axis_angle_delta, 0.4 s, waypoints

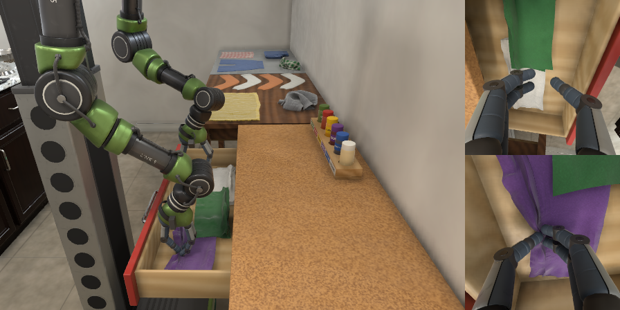R 195 -175 721, 2 0 -100, 100 0 2, 0, tips 0 -8 145, 12 7 147, -12 6 147. L 215 107 827, 9 0 -100, -100 0 -9, 24, tips 0 21 146, 12 -20 147, -12 -20 146. Base. Camera 382 -890 1369, -5 89 -45, 100 4 -2

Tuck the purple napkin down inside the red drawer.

right position: -0.1 0.0 -0.1; rotation: 0.06 0.98 0.20 0.1; gripper: 4.1; thumb: 0.0 -2.2 0.0; index: 0.0 2.4 0.0; middle: 0.0 2.4 0.0
left position: 0.0 0.0 0.0; gripper: 2.5; thumb: 0.0 0.0 0.0; index: 0.0 0.0 0.0; middle: 0.0 0.0 0.0
base: 0.0 0.0 0.0
